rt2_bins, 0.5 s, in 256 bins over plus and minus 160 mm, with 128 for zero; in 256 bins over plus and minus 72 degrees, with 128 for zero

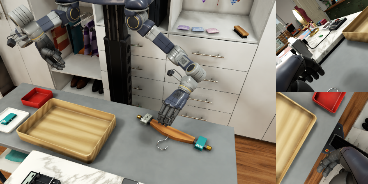R 483 -12 282, -2 82 -58, -35 -55 -76, 32, tips 15 23 124, 23 70 125, 6 70 125, -10 40 66, -22 39 59. L 502 479 110, 29 -16 -94, -87 37 -33, 61, tips 15 -9 124, 21 -85 126, 4 -85 125, -12 -86 122, -28 -88 109. Base. Camera 1142 561 743, -75 -24 -61, -31 95 0

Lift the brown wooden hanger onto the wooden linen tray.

0 128 127 128 127 138 121 170 128 128 128 128 128 128 128 128 128 128 128 128 128 128 128 107 121 99 137 156 121 91 128 128 128 128 128 128 128 128 128 128 128 128 128 128 128 128 128 128
